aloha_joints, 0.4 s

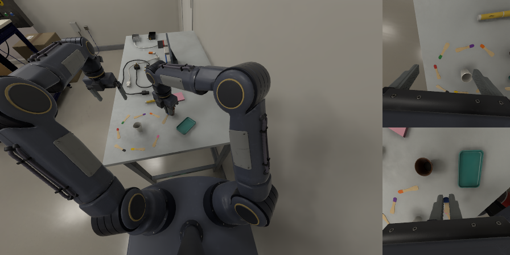R joints -40 48 -2 73 -17 72 85, 475 76 118, 4 -2 -100, -64 -77 -1, 11. L joints 4 30 -4 65 -18 83 -6, 537 345 176, 0 0 -100, 0 -100 0, 110. Torso joints 417. Camera 43 -4 618, 55 -4 -84, -8 -100 0
[0.072, 0.517, -0.069, 1.141, -0.315, 1.444, -0.098, 1.00, -0.699, 0.836, -0.039, 1.272, -0.301, 1.254, 1.486, 0.10, 0.417]

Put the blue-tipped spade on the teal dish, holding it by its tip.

[0.072, 0.516, -0.069, 1.141, -0.315, 1.444, -0.098, 1.00, -0.385, 0.779, 0.032, 1.377, -0.110, 1.229, 1.229, 0.00, 0.417]
